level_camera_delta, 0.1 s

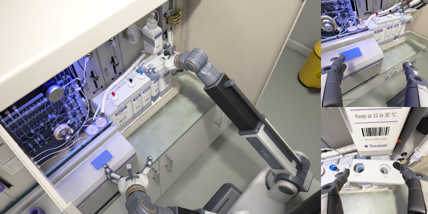R -16 901 828, -53 65 55, 71 -2 70, 107, tips 0 -65 146, 12 50 149, -12 67 146. L -121 913 377, -25 55 80, 96 5 27, 126, tips 0 75 145, 12 -74 147, -12 -74 147. Camera 1208, -1 83 56, 100 1 0

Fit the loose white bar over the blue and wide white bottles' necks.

R499508502500500500485t500512502i500500500m500480504 L500500500
